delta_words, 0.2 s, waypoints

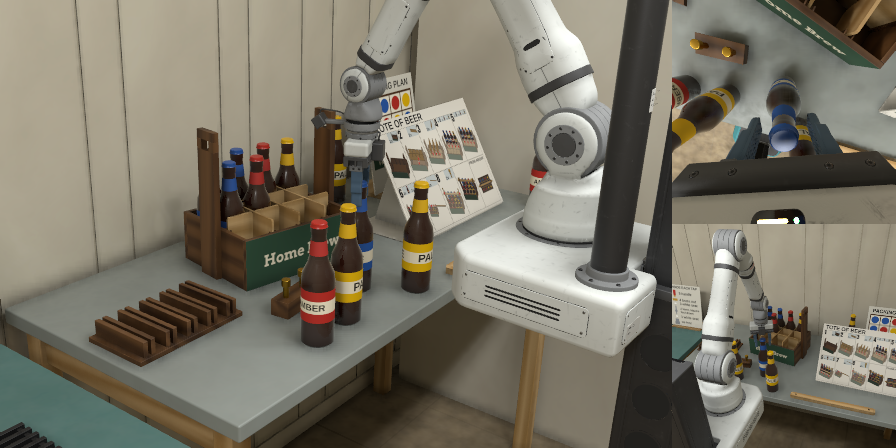R 59 530 1570, 0 100 0, 22 0 97, 57. Base. Camera 733, 1 35 94, 100 -2 0

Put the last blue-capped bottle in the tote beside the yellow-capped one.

R right 0 tipaway 0 close 40 B500500500
